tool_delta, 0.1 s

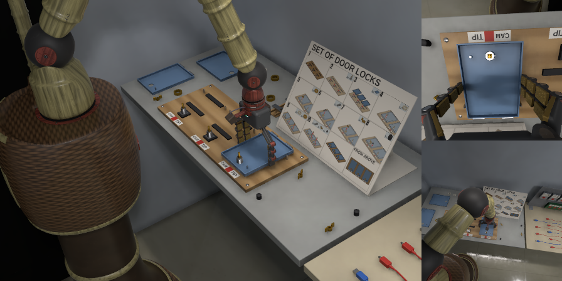R 30 1117 1382, 0 100 0, -53 0 85, 129. Base. Camera 1959, -6 61 79, 99 10 0

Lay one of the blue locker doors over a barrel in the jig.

R500500501500500500503 B500500500
